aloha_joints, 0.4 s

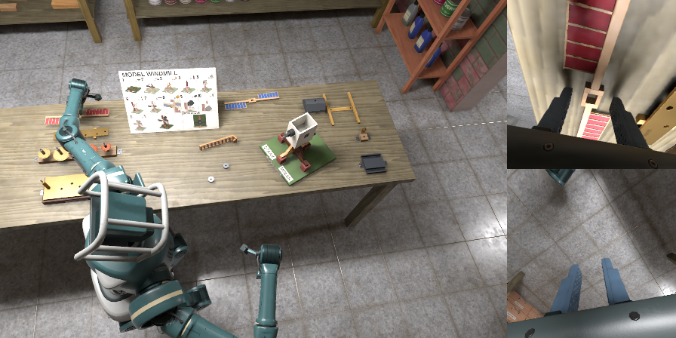R joints 92 57 -81 116 -85 99 -81, 404 -236 168, -1 0 -100, 65 76 -1, 28. L joints 114 114 -115 42 -115 82 -88, -24 830 25, -32 13 -94, -37 -93 0, 50. Torso joints 345. Base. Camera 159 -419 1472, 27 38 -88, 88 -46 7
[1.997, 1.988, -2.006, 0.741, -2.008, 1.424, -1.531, 0.45, 1.600, 0.997, -1.418, 2.016, -1.476, 1.729, -1.410, 0.25, 0.345, 0.000, 0.000, 0.000]

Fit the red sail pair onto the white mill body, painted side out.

[2.020, 1.982, -2.044, 0.711, -1.995, 1.404, -1.536, 0.45, 1.600, 0.997, -1.418, 2.016, -1.476, 1.729, -1.410, 0.25, 0.345, 0.000, 0.000, 0.000]
